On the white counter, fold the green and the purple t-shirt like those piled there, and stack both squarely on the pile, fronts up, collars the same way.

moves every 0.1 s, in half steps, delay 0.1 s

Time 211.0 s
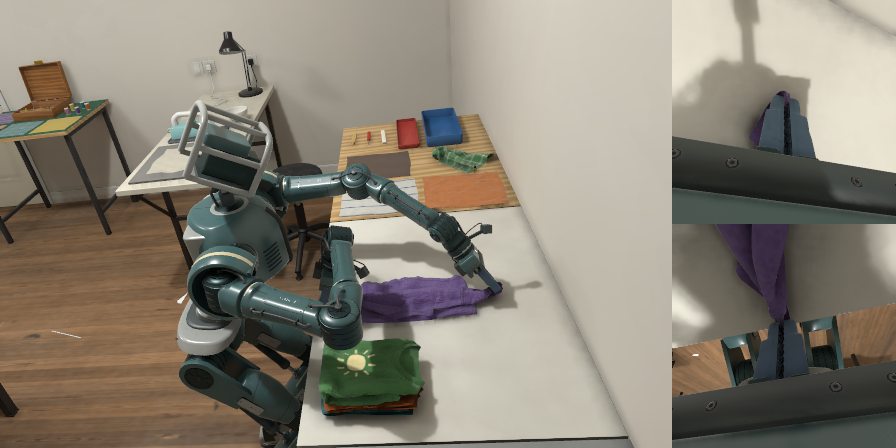C530 R455732534466594501495500400004e474685458 L573731528557575468485471405003e489674597

hold
hold
R500500496500500500509 L501500498500500500510
R500500494500500500521 L500500494500500500520
R500502494 L499502491
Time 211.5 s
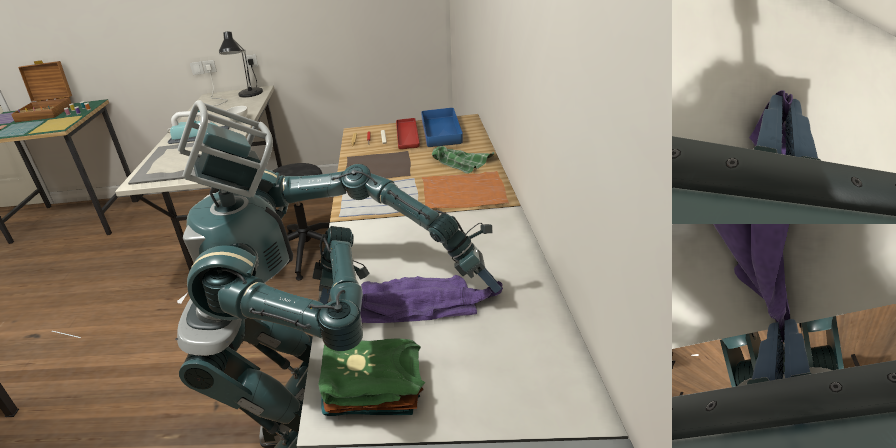C530 R455732533466594502495500400013e474685458 L573731528557575468485471405015e488674597

R500502494500500500523 L499502491500500500521
R500502494 L499502493
R500498494 L500500496
R501486498 L500488500
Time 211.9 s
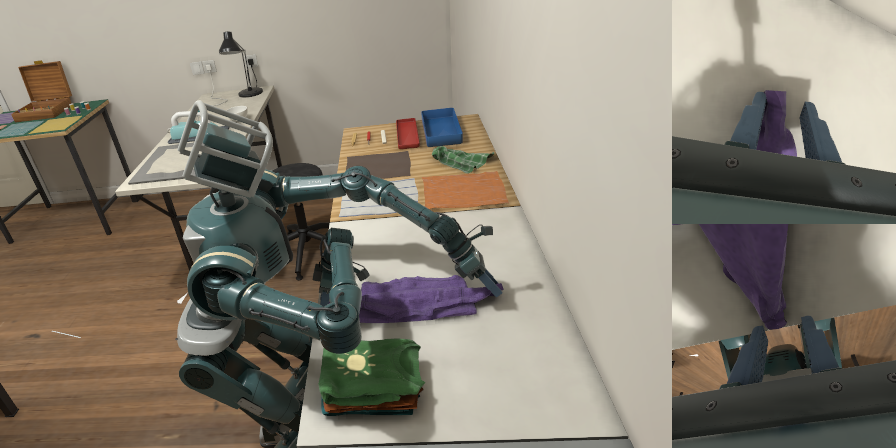C530 R455732532466594502495500400036e473685456 L573731526557575468485471405036e488674595

R504470501 L497472501
R505452504e505468504 L496454505
R506440507 L493446506
R510444508 L493450508
